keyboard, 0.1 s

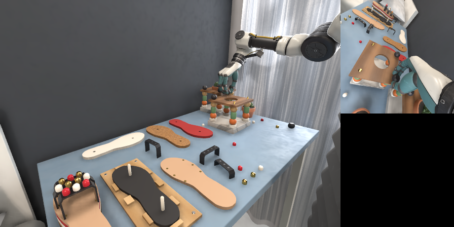R 272 197 856, -1 100 -2, -92 -2 -40, 18, tips 15 29 124, 24 61 126, 6 63 125, -10 42 56, -22 42 51. Base. Camera 346, -1 33 94, 100 4 0

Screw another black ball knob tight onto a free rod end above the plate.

> d1 f1 w1 e9 x15
